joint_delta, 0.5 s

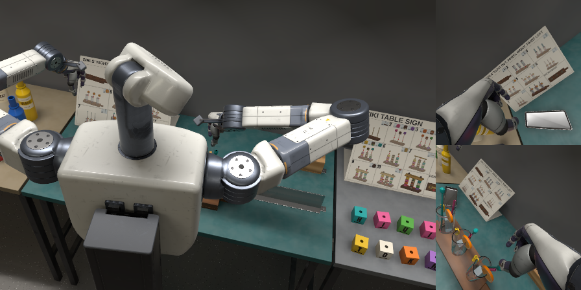R joints 103 56 -120 134 40 -53 83, 456 -143 292, 2 10 -99, 96 28 5, 17, tips 15 24 124, 15 70 126, 7 43 73, -10 40 66, -22 39 60. L joints 89 65 -96 93 75 -49 25, 622 361 313, 0 0 -100, -99 17 0, 27, tips 15 -18 124, 15 -76 126, 7 -44 74, -10 -40 66, -21 -39 59. Torso joints 870. Base. Camera -561 -174 1281, 71 1 -71, 8 -99 7

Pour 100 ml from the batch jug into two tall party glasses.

R533504506507546494481499t500500500i500500500m500500500r500500499l500500500 L499500499500499502501499t500500500i500499500m500500499r500500500l500500500 T502 B500500500
